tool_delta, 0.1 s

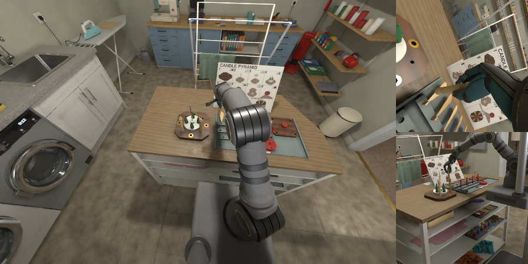R 132 548 587, 26 96 2, -11 0 99, 11, tips 13 27 104, 20 51 105, 5 50 105. Base. Camera 709, 0 81 58, 100 0 0

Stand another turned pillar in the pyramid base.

R567514492494501481489t501516495i499492497m500492496
